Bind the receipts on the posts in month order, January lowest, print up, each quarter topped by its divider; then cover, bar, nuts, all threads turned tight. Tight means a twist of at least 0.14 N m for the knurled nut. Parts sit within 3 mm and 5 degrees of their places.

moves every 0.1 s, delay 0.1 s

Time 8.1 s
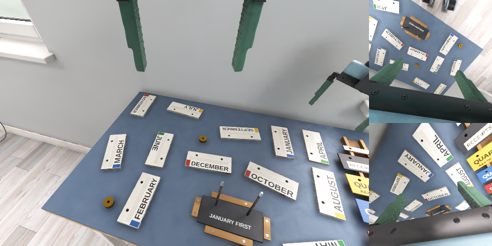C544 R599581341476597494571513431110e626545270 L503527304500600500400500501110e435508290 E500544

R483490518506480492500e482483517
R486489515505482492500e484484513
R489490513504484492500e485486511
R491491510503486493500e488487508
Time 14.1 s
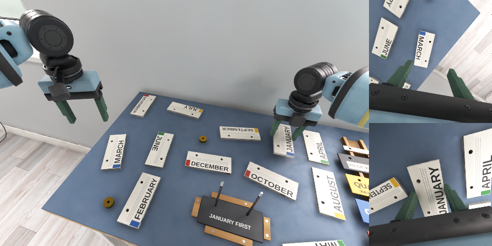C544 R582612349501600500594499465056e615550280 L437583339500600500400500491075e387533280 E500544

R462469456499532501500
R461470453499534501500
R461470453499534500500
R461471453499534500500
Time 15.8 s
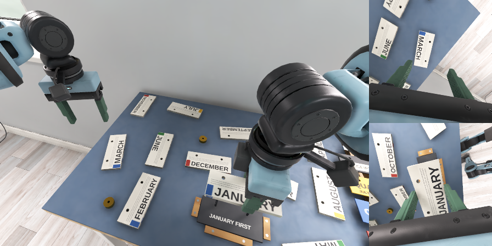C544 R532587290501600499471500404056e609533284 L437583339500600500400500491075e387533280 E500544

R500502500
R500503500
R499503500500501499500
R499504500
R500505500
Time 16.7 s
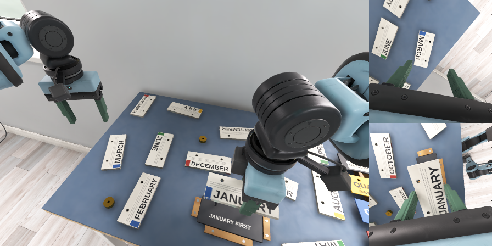C544 R532590290502600500470500404056e608534285 L437583339500600500400500491075e387533280 E500544

hold
hold
R500501500
R500507500
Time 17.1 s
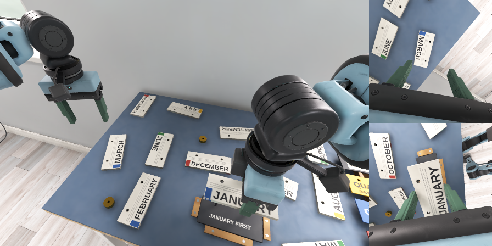C544 R532590290502600500471500404056e608535285 L437583339500600500400500491075e387533280 E500544

R501516500
R501530500
R501542500e501521501
R500547500e500524501
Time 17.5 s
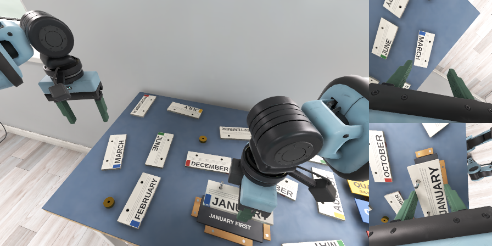C544 R532601290502600499471500404056e609539285 L437583339500600500400500491075e387533281 E500544

R500544500e498524501
R500534500e497517501
R500521500e499511500
R500511500
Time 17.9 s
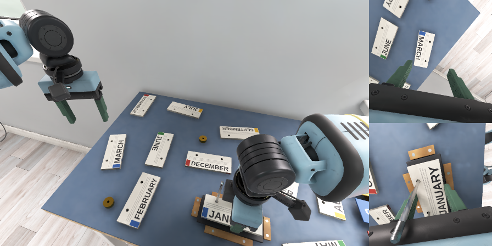C544 R532617290502600499471500404056e608548286 L437583339500600500400500491075e387533280 E500544

R500505500500500500514
hold
hold
R500500500
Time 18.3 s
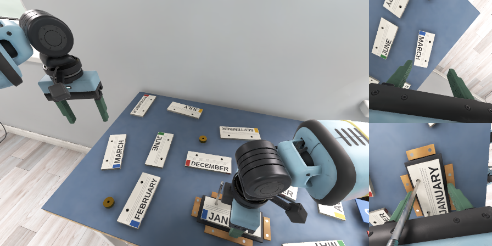C544 R532619290502600500471500404070e607550286 L437583339500600500400500491075e387533280 E500544

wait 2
R500487500
R499473500500499500500
R494466501500495500500
R486466503500489500505
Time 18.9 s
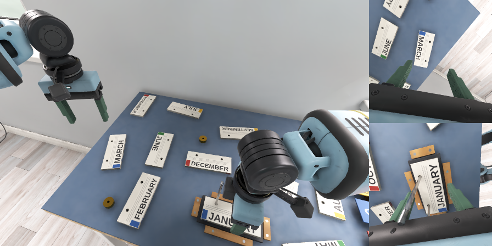C544 R532612290502600500472500404070e608547286 L437583339500600500400500491075e387533280 E500544

R468469509500476500500
R450474513499463501500e453483522
R439487515499456501500
R435499516500452501500
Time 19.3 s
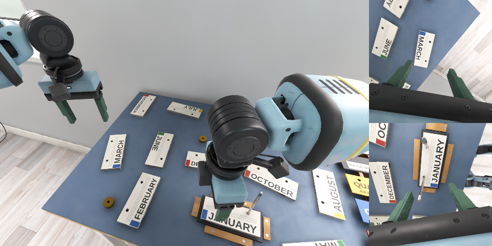C544 R515599294501600499515499401075e595540292 L437583339500600500400500491075e387533280 E500544

R434512516501450501500
R436521517501451502500e438513507
R439529516501454502500e439516502
R446533514501460501500e446519497
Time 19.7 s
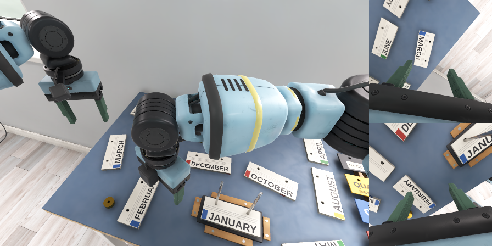C544 R487606302501600499578499438075e567544298 L437583339500600500400500491075e387533280 E500544

R464526509501472501500
R481515506501485501500
R493507503501494501500
hold
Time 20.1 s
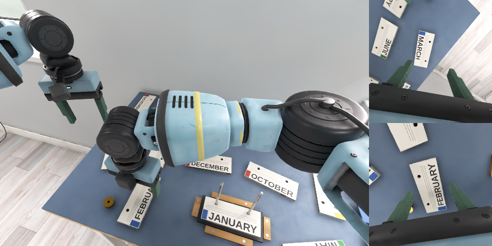C544 R473615305501600499595499470075e549549297 L437583339500600500400500491075e387533280 E500544

hold
R500506501501500499500
R500512501501499499500
R500514501
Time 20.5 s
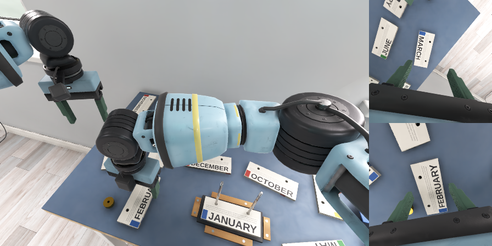C544 R472616305501600501596499471075e548550297 L437583339500600500400500491075e387533280 E500544

R500513500
R500509500
R500505500501500500500
R500503500
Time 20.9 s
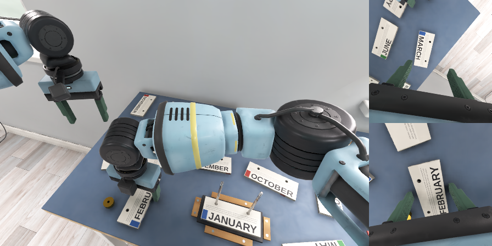C544 R472621305501600501596499471075e548553296 L437583339500600500400500491075e387533280 E500544

R500501500
hold
R500500500500500500475
hold
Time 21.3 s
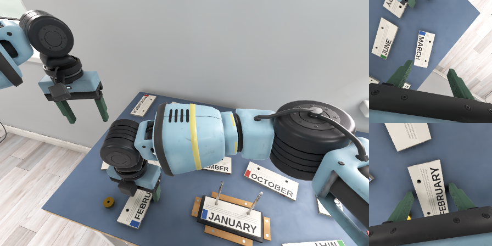C544 R472622305501600502596499471073e548553296 L437583339500600500400500491075e387533280 E500544

R500500500
hold
hold
R500500500500500500493
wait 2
R501492500500501500500 L501507500
R504481499500503500500 L503516500
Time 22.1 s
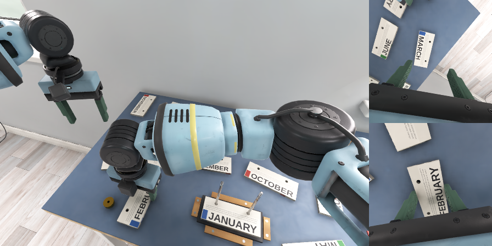C544 R472622305501600502596499471056e548553296 L437583339500600500400500491075e387533280 E500544

R514464496500511500500e516478505 L508532500
R527450493499520500500e528470506 L512547500
R539447491499528500500e540470504 L514553500
R549449488499535499500e549469500 L513551500
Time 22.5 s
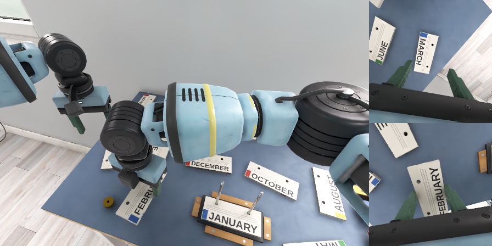C544 R479606303501600501590500456056e555544298 L441596339500600499400500491075e389538282 E500544

R555456486499540499500 L509537500
R559463485500544499500 L505522500
R562478483499547499500 L502510500
R564491483499548499500e562491482
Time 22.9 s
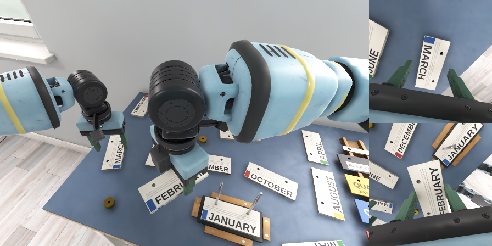C544 R502588298502600501550500413056e578534297 L445614339500600499400500491075e392547284 E500544

R562499484499546499500e558494477 L500500500
R554501486500541499500e551498476
R536505490500528499500e534501482
R519508495499515499500e519503490
